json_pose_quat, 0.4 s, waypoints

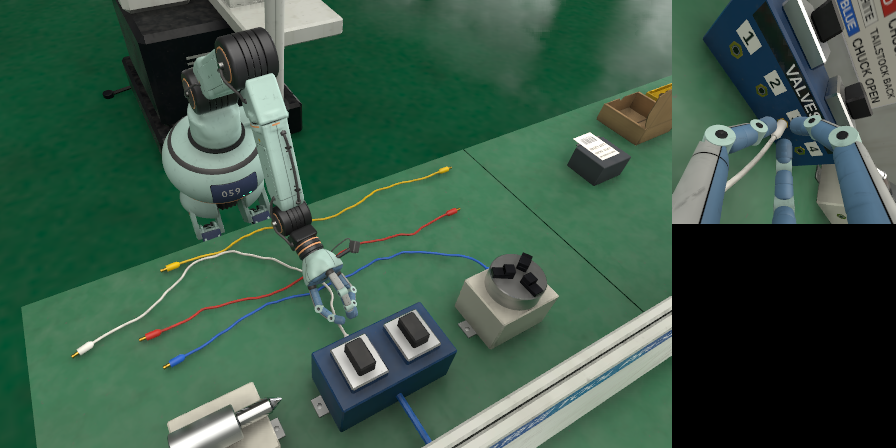R 655 45 81, 93 8 -36, 25 -86 45, 18, tips 0 -17 147, 14 8 147, -15 9 147. Base. Camera 1093 -252 951, -58 34 -74, 48 88 3
{"arm": {"position": [0.655, 0.045, 0.081], "rotation": [0.116, 0.790, 0.237, 0.553], "gripper": 0.018, "thumb": [0.000, -0.017, 0.147], "index": [0.014, 0.008, 0.147], "middle": [-0.015, 0.009, 0.147]}, "base": [0.000, 0.000, 0.000]}

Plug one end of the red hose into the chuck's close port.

{"arm": {"position": [0.596, 0.164, 0.101], "rotation": [-0.002, 0.765, 0.439, 0.471], "gripper": 0.019, "index": [0.015, 0.008, 0.147]}}
